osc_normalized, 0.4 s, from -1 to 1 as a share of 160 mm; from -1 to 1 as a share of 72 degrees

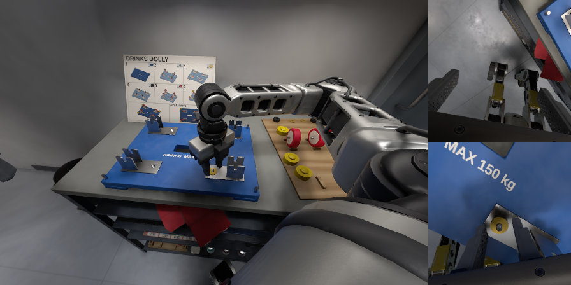R 333 -193 920, 0 0 -100, 9 -100 0, 36. L 359 179 1108, 0 0 -100, 0 -100 0, 110. Base. Head -34 42. Camera 109 -47 1260, 62 -42 -67, -56 -83 0

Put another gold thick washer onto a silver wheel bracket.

[-0.073, -0.169, 0.377, 0.000, 0.000, 0.000, 0.34, 0.000, 0.000, 0.000, 0.000, 0.000, 0.000, -1.00, 0.000, 0.000, 0.000, 0.000, 0.000]
